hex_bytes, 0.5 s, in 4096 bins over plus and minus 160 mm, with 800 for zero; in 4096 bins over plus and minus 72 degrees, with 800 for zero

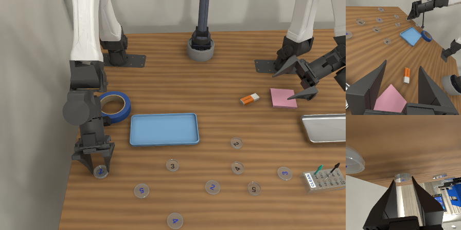R -192 684 360, 9 72 -69, 99 1 13, 38. L 316 586 572, -86 42 -31, -45 -31 84, 75. Camera 702, 0 78 62, 100 0 0

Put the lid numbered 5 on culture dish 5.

8098068007F880C8094A2800800800800800800000
